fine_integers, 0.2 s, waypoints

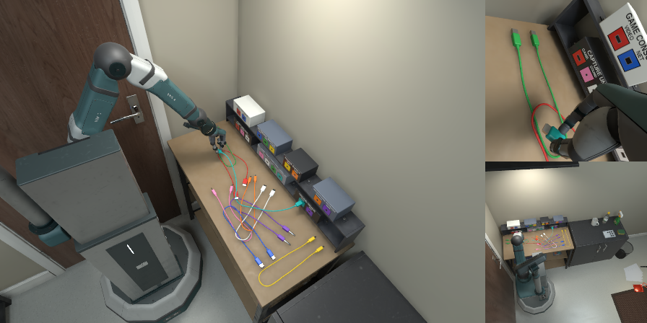R 49 -490 79, -24 9 -97, 31 -94 -17, 3, tips 15 35 125, 15 60 125, 7 45 64. Base. Camera -712 -136 977, 55 -35 -76, -51 -86 3
4931,-49033,7870,-29485,-4981,3445,299,1509,3489,12470,1541,6044,12539,691,4532,6356,0,0,0

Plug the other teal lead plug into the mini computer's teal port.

5476,-47084,7927,-27636,-8260,4701,0,1801,6195,11371,2060,3535,11440,687,4539,6354,3,0,6
